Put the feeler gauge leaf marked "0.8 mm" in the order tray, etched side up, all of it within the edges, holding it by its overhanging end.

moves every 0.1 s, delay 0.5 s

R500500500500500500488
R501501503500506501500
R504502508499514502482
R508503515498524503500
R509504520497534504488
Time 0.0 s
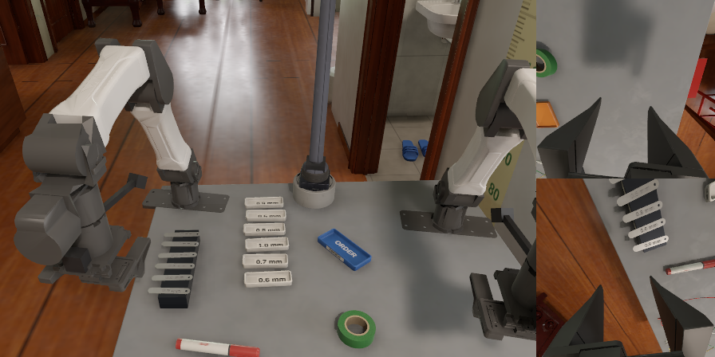C534 R439631376501600503599499486075 L586633356500600502599501486075

R510505522496540505500
R510506522496541505487
R510508522496541505500
R510510523497542505500
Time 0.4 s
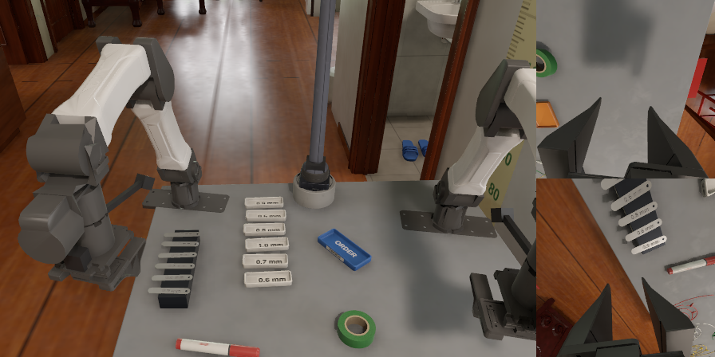C534 R440632378500600503597501474051 L586633356500600502599501486075

R509512522497541505500
R508514519497538505500
R506514515497533505500
R505512512498527504500
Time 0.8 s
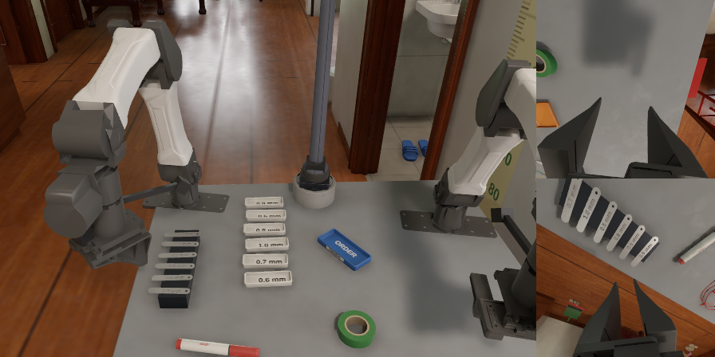C534 R445635387494600500570504428026 L586633356500600502599501486075

R503509507498517503500
R500507503499508501500
R499505501
hold
